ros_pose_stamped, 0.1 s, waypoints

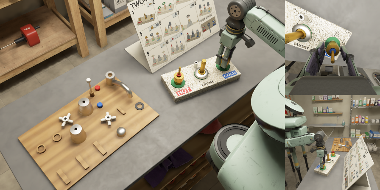R 475 -393 82, 0 0 -100, -4 -100 0, 48. Base. Camera 172 435 943, 40 -44 -80, -75 -66 -1
pose: {position: {x: 0.4749, y: -0.3929, z: 0.0823}, orientation: {x: -1.000, y: 0.019, z: 0.000, w: 0.001}}
gripper: {position: 0.0480}
base: {forward: 0.0000, left: 0.0000, turn_left: 0.000}

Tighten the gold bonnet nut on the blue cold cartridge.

pose: {position: {x: 0.4742, y: -0.3934, z: 0.0828}, orientation: {x: -0.921, y: -0.391, z: 0.000, w: 0.001}}
base: {forward: -0.0001, left: -0.0001, turn_left: 0.000}
